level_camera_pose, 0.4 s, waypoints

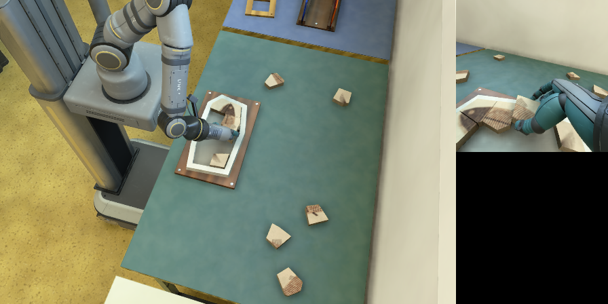R -1 956 609, 23 81 53, 92 0 -39, 30, tips 13 9 105, 13 66 105, 5 38 53. Base. Camera 1025, 0 87 49, 100 0 0
R500739402523581553592500461030t500500500i500500500m500500500 B500500500

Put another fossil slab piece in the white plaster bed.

R500742402525581553592497461015t501521497i502481496
